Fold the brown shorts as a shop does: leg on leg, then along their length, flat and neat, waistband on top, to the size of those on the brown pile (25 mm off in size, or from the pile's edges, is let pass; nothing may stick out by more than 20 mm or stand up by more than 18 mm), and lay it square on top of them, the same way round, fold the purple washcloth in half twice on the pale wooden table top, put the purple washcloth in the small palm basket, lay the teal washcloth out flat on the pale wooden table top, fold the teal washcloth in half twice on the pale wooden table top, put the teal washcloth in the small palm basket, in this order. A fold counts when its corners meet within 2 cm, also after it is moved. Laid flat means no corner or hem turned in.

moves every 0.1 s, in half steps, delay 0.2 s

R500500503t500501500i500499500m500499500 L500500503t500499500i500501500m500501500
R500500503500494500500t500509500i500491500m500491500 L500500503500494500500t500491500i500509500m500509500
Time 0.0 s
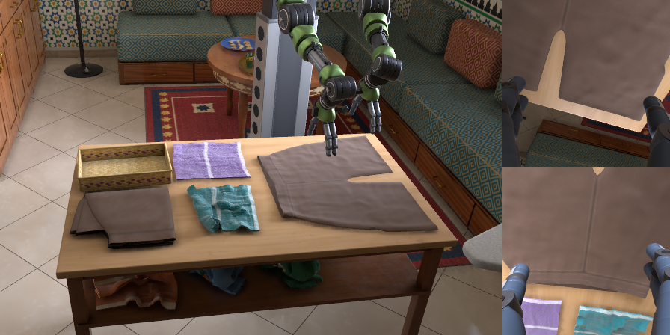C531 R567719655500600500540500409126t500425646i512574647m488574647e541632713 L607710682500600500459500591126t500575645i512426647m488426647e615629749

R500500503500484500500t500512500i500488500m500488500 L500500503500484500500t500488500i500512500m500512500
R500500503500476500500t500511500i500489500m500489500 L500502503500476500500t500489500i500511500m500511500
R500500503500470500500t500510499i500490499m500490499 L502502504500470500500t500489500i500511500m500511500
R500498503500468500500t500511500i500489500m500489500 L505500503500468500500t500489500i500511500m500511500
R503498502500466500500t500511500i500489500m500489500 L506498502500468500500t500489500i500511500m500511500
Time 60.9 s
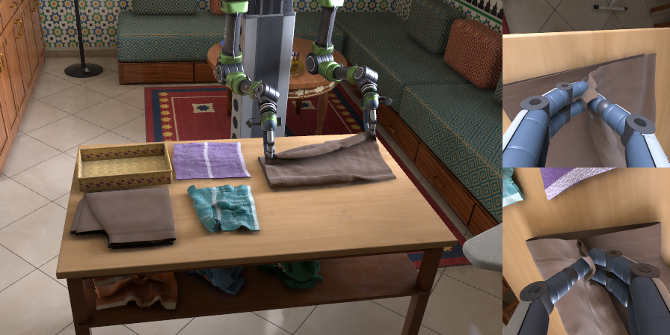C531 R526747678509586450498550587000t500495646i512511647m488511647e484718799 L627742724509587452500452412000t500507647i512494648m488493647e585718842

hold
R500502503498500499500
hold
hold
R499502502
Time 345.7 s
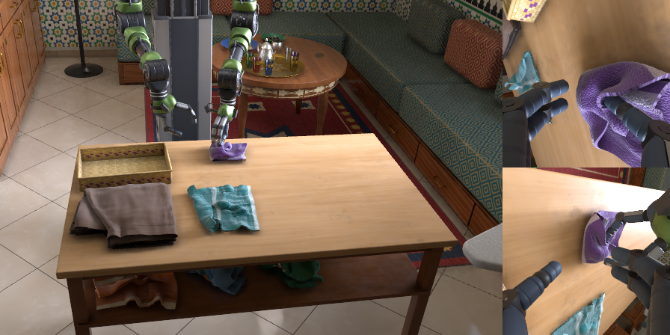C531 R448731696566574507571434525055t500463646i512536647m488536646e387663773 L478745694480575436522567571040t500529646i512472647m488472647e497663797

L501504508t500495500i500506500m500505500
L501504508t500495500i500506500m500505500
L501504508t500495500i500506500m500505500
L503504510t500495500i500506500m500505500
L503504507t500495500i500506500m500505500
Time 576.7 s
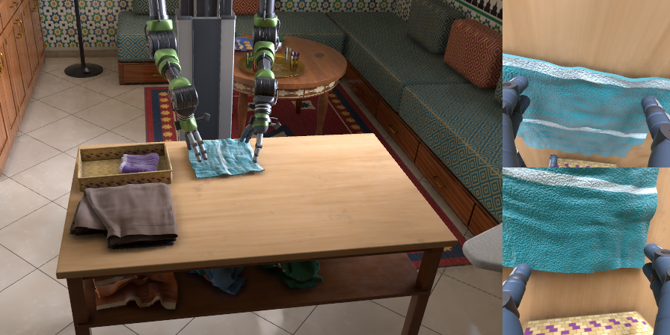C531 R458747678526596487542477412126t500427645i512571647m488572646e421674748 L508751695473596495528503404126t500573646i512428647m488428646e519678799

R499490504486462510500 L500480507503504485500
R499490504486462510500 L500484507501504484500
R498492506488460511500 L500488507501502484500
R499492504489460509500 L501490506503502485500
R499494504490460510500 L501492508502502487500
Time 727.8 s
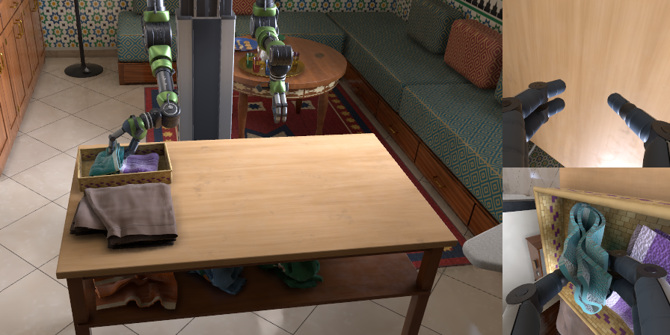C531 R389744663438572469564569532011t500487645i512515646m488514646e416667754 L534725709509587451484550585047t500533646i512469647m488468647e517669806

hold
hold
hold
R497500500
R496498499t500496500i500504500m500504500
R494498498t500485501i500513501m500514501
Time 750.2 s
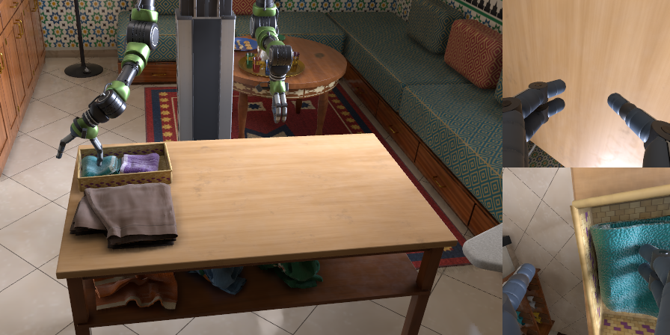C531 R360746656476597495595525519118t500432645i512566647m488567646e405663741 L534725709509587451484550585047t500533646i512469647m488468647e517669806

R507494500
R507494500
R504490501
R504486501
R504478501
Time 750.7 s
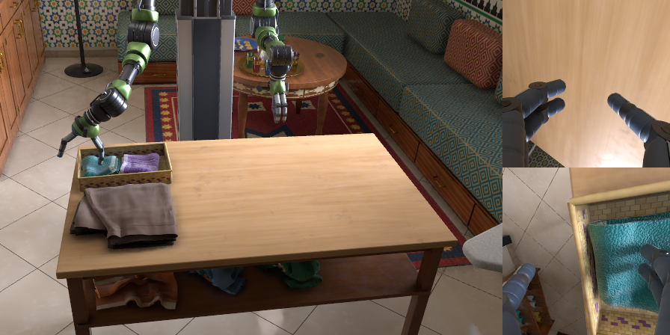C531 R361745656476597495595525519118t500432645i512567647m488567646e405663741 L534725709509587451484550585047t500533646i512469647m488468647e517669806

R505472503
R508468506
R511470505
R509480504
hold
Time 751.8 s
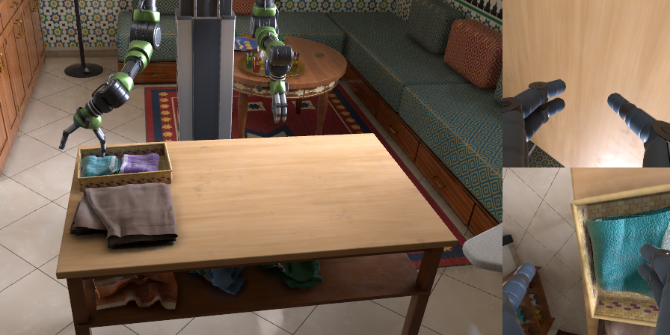C531 R363737657476597495595524519116t500433645i512567647m488566646e406665745 L534725709509587451484550585047t500533646i512469647m488468647e517669806

R518500510502500490500t500507500i500495500m500496500
R521500512502500490500i500497500m500496500
R522502513502500490500t500503500i500498500m500497500
R525504513504498488500t500503500i500496500m500495500
R527506514504498488500t500503500i500495500
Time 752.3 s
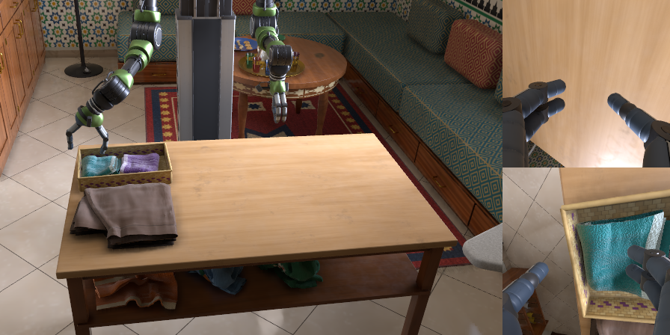C531 R367736659483598496596518520088t500448646i512553647m488553646e407666747 L534725709509587451484550585047t500533646i512469647m488468647e517669806

R527506514501498488500
R527508514501500488500t500506500i500497500m500496500
R525508513502500490500t500501500m500499500
R524508512503500492500
R520508509502500494500t500498500
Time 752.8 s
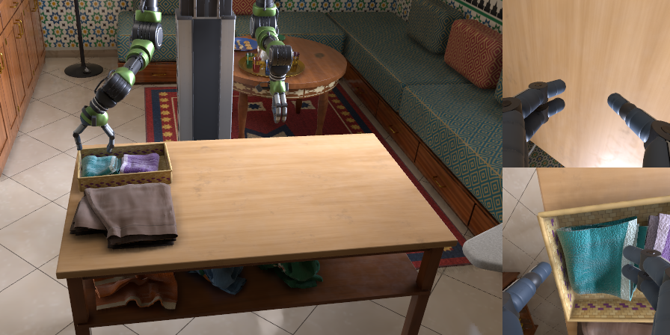C531 R372737661491600497597509522080t500451645i512549647m488548646e407666750 L534725709509587451484550585047t500533646i512469647m488468647e517669806

hold
R505504503500500497500
hold
hold
hold
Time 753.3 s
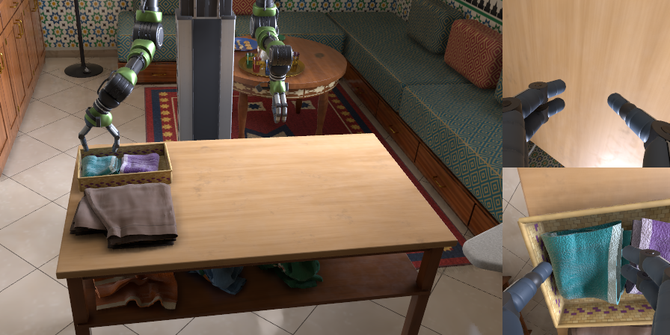C531 R376739663496600499598504522078t500452646i512548647m488547646e408667751 L534725709509587451484550585047t500533646i512469647m488468647e517669806

R505500503498500506500t500508500i500492500m500491500
R511500505496498512500t500511500i500488500m500489500
R517500507494498515500t500502500i500499500m500499500
R521500508493498520500t500505500i500497500m500496500
R526500508493498524500t500503500i500497500m500497500
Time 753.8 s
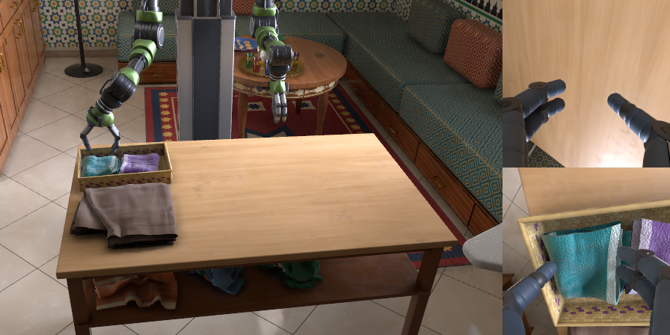C531 R377738663494600498597507522067t500458646i512542647m488541647e408667752 L534725709509587451484550585047t500533646i512469647m488468647e517669806

R529500508490498528500m500496500
R530500509489498529500t500509498i500492499m500493499
R532500510489498529500t500502500i500499500m500499500
R532500510491498530500t500507499i500495499m500495499
R530502509491498530500t500497501i500500501m500501501
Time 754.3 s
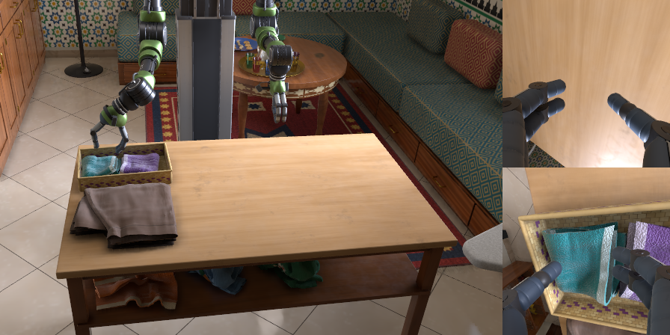C531 R383738665473596491593529522053t500465645i512536646m488535646e411668757 L534725709509587451484550585047t500533646i512469647m488468647e517669806

R529502508490498528500
R524502507491500523500i500501500
R520502507493500520500
R515502506494500515500
R509502504
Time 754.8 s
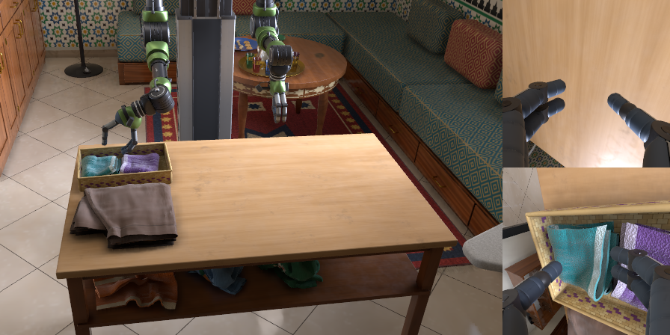C531 R389738666454588484585548521054t500464646i512535647m488536647e414668758 L534725709509587451484550585047t500533646i512469647m488468647e517669806

R505500503499500504500
R502500501
hold
hold
R500500500493504495500t500492500i500509500m500508500
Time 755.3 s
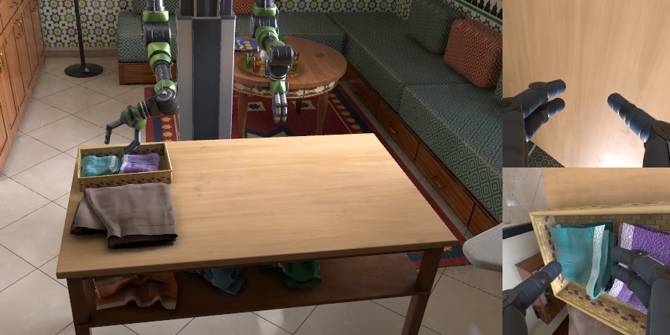C531 R391738667448584482581555520055t500463646i512535646m488536647e415668757 L534725709509587451484550585047t500533646i512469647m488468647e517669806

R500498497487510491500t500483500i500517500m500516500
R501496496482516487500t500484500i500517501m500516500
R502494494479518485500i500511500m500511499
R500494493477518484500
R500494493477520484500
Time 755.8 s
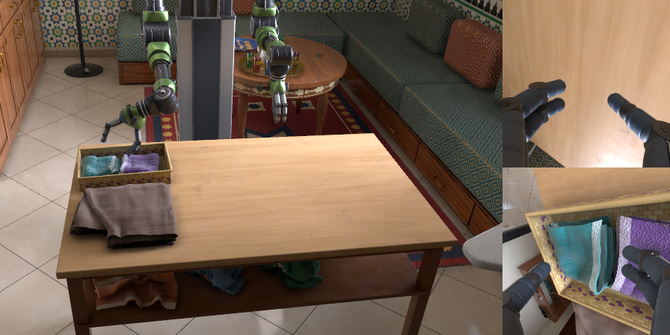C531 R391737666451585479585551510084t500449646i512550647m488550647e415668758 L534725709509587451484550585047t500533646i512469647m488468647e517669806

R500494493477522481500m500501500
R503492492477522481500
R503494492476524478500
R501494491477524477500
R501496491478526475500
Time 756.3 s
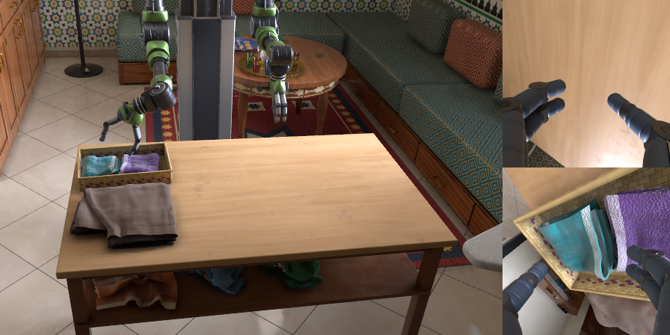C531 R392735664460587470591538487089t500447646i512553647m488553647e414668759 L534725709509587451484550585047t500533646i512469647m488468647e517669806

R502496490478526475500
R502496490480528473500
R501496488478528472500
R501498488481528472500
R501500491482528470500
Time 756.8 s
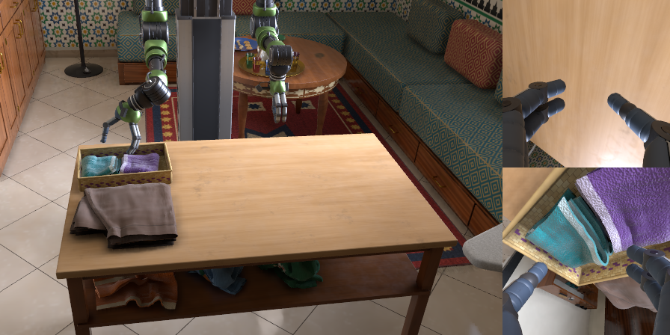C531 R392734661470588463592516463089t500446646i512553647m488553647e413668759 L534725709509587451484550585047t500533646i512469647m488468647e517669806

R502500490485530470500
R502502490487530469500
R502502487487530469500
R501504488490528469500
R501504488492528470500
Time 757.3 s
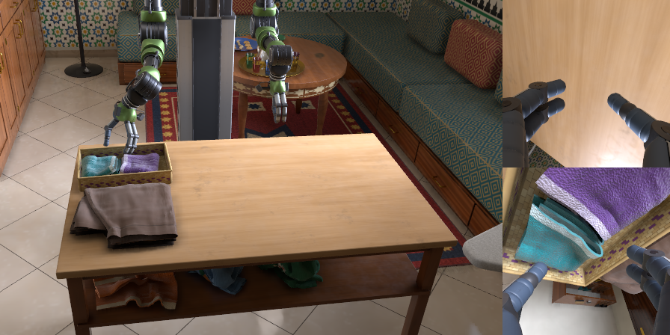C531 R393734658481588457581489442089t500446646i512553647m488553647e412668757 L534725709509587451484550585047t500533646i512469647m488468647e517669806

R502506490493528468500
R502508490495528469500
R501508491497526469500
R500508490499526470500
R501510491498526472500
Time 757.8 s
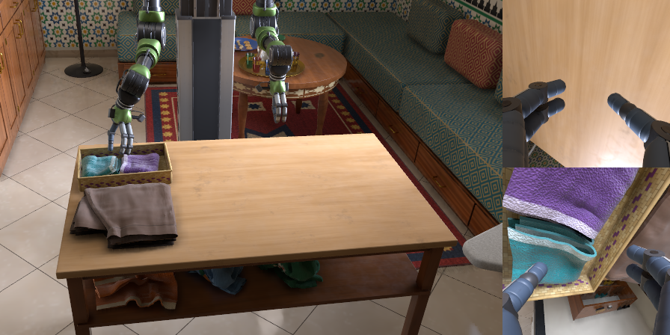C531 R394735656492589454563469429089t500446646i512553647m488553647e411667754 L534725709509587451484550585047t500533646i512469647m488468647e517669806

R501510491500524473500
R501510491501522474500
R501510491503522475500
R501508491502520477500
R500508493502518480500
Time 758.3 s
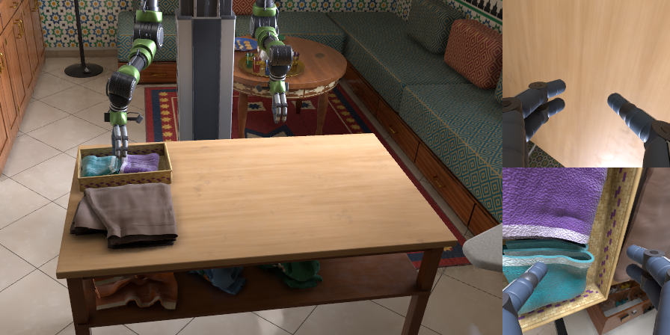C531 R394737653503589455538457418089t500446646i512553647m488553647e408666749 L534725709509587451484550585047t500533646i512469647m488468647e517669806

R501508496503516482500
R501506498502512487500
hold
hold
hold
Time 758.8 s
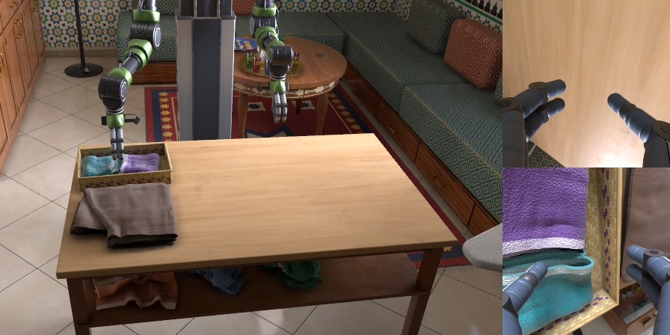C531 R394738651510589455520454413089t500446646i512553647m488553647e406665745 L534725709509587451484550585047t500533646i512469647m488468647e517669806

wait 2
R500504500
R500506500
R500510500
R502514501
R502516501
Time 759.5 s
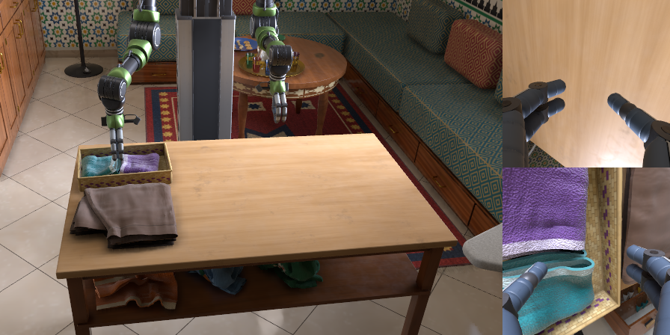C531 R394739651511589455520454413089t500446646i512553647m488553647e406665744 L534725709509587451484550585047t500533646i512469647m488468647e517669806

R502516501
R500518500
R500518500
R500518500
R500518500
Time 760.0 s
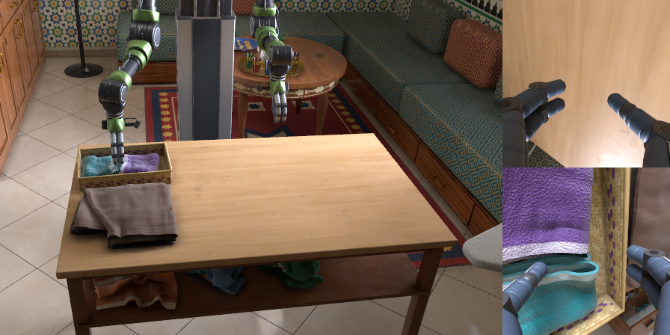C531 R395742651511589456520454413089t500446646i512553647m488553647e406664743 L534725709509587451484550585047t500533646i512469647m488468647e517669806

R502518501
R502516501
R502512501
R500510500
Rt500499500
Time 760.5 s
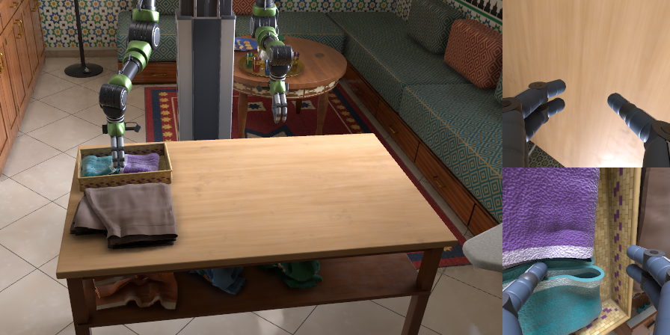C531 R395746651511589455520454413089t500447646i512553647m488553647e406664742 L534725709509587451484550585047t500533646i512469647m488468647e517669806

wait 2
R500502503
R499502504
R500504507t500499499
R499504509
R499502509
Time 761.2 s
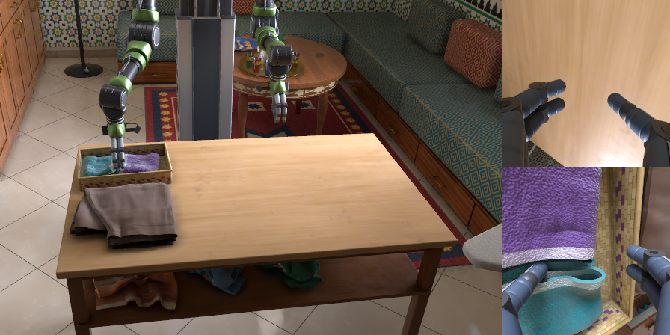C531 R395747651511589455520454413089t500446646i512553647m488553647e406664742 L534725709509587451484550585047t500533646i512469647m488468647e517669806

R497502508
R498502506t500498500
R498502506
R498500506
R498500506
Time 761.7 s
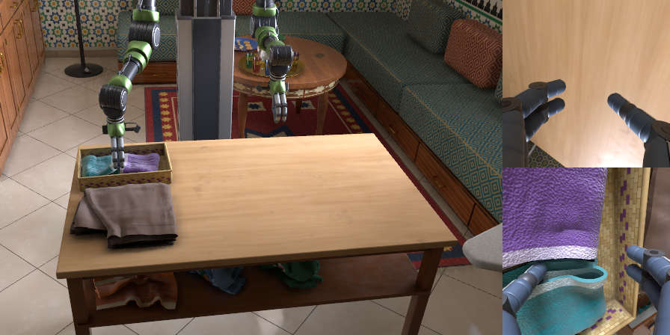C531 R394747652511589456520454413090t500446645i512553647m488553647e406664743 L534725709509587451484550585047t500533646i512469647m488468647e517669806

hold
Rt500499501
R500502503
Rt500500501
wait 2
R502502501502500501500t500500499
R503502500503500502500
R503502500504500501500t500500499
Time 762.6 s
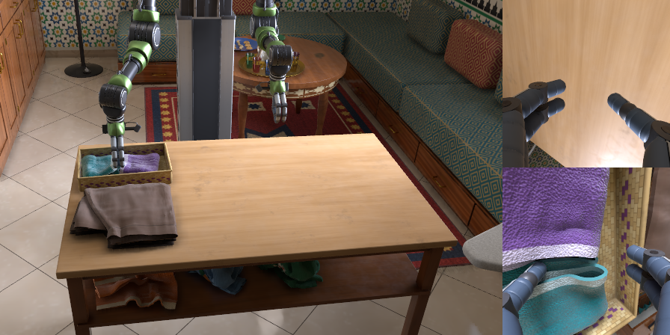C531 R394747653511589455520454413091t500445646i512553647m488553647e406664744 L534725709509587451484550585047t500533646i512469647m488468647e517669806

R501500498504500501500
R500500500504500501500
R500502503
R501502506503500502500
R500502507504500501500
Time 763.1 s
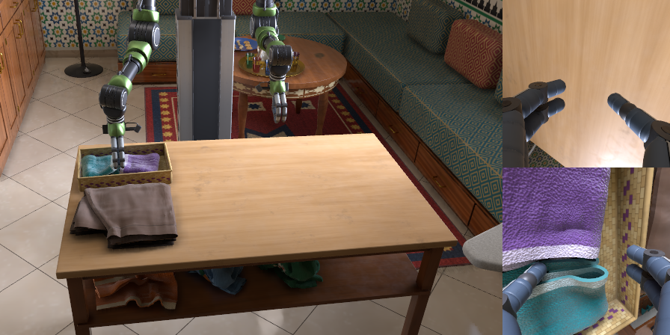C531 R394747653510590458520457412090t500446645i512553647m488553647e406664742 L534725709509587451484550585047t500533646i512469647m488468647e517669806

R498502506
R498504506504500501500
hold
R501502506503500502500
R499502504
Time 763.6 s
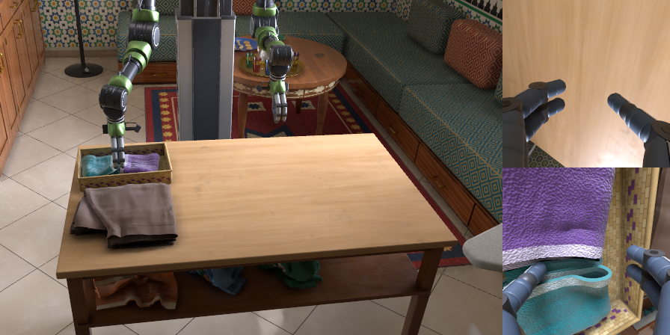C531 R394747654509592461521460411090t500446645i512553647m488553647e406663741 L534725709509587451484550585047t500533646i512469647m488468647e517669806

R499502504502500501500
hold
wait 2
R502500501
R502496501
R502494501
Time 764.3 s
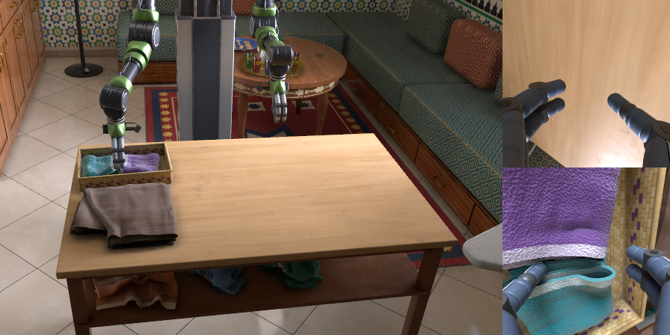C531 R394748655508592463521462410090t500446645i512553647m488553647e406663741 L534725709509587451484550585047t500533646i512469647m488468647e517669806

R499492502
R500488503
R500484503
R500480503
R499478502
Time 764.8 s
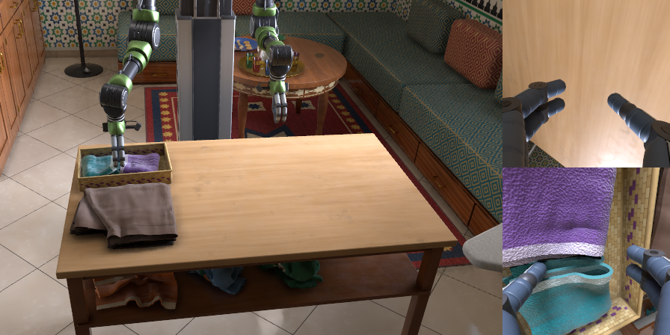C531 R394746655508592463521462410090t500446645i512553647m488553647e406664741 L534725709509587451484550585047t500533646i512469647m488468647e517669806

R499476502
R500476500
R502476501
R502480501
R502486501
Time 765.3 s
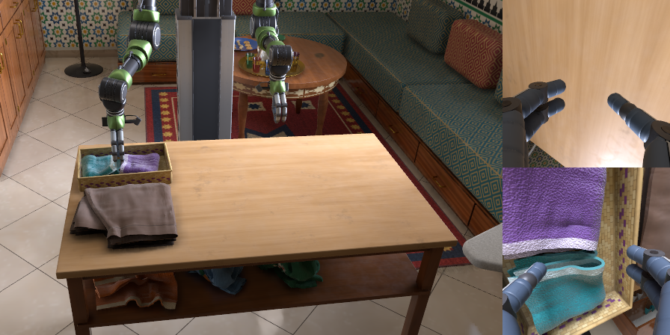C531 R394740655508592463521462410090t500446645i512553647m488553647e406664743 L534725709509587451484550585047t500533646i512469647m488468647e517669806

hold
hold
hold
R499500504499494504500t500496500i500504500m500504500
R501498506498488510500t500488500i500513500m500512500
R501498508495482514500t500487500i500514500m500513500
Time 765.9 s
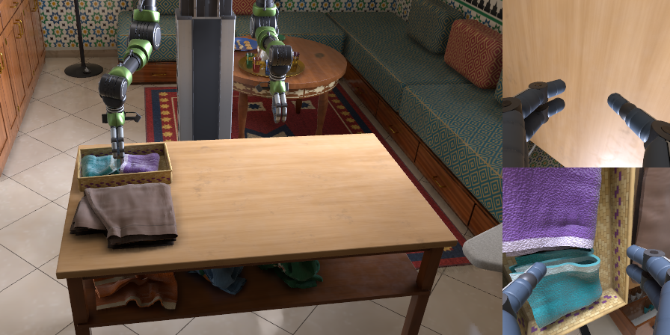C531 R394738655508592463521462410090t500446645i512553647m488553647e406664744 L534725709509587451484550585047t500533646i512469647m488468647e517669806

R501496508496480517500t500490500m500510500
R500496510495478518500
R502496511496476519500
R502498511497474522500
R503496510497474522500
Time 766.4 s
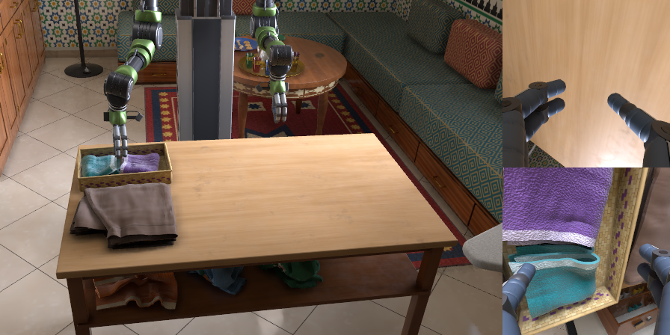C531 R394737656504592461534462414117t500433645i512566647m488566647e408666747 L534725709509587451484550585047t500533646i512469647m488468647e517669806

R504498512499474522500
R502498511501472523500
R502498511503472524500
R502498511506472523500
R504500512508470523500
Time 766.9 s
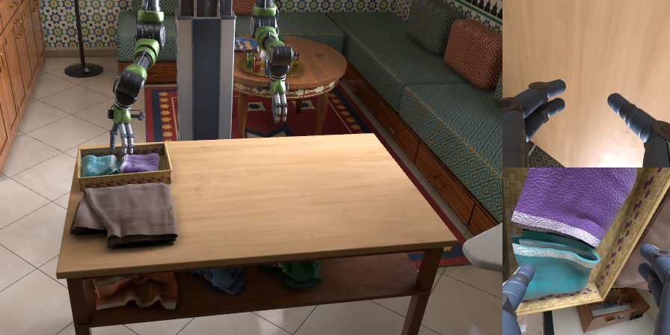C531 R395736658496592460559470425118t500432645i512567647m488567647e410667753 L534725709509587451484550585047t500533646i512469647m488468647e517669806

R502500511508470523500
R502502511511470522500
R502504511515470520500
R502506511518470520500
R502506511521470519500
